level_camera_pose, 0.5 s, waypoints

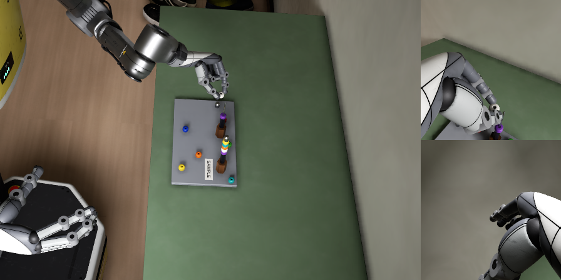R -166 886 532, 63 -7 77, 77 4 -63, 104, tips 9 -10 133, 25 112 135, 7 113 135, -11 113 131. L 136 1265 1095, 47 76 -46, -70 0 -71, 3, tips 16 -37 134, 17 -65 135, 7 -48 70, -11 -46 63. Base. Camera 1444, 7 80 59, 100 -9 0
R459722383563493577577504437104t500500500i500500500m500500500r500500500 L534816524547576454430500429003t500500500i500500500m500500500r500500500 B500500500

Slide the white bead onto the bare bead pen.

L534817524547576454430500429000t500494498i500506498m500500501
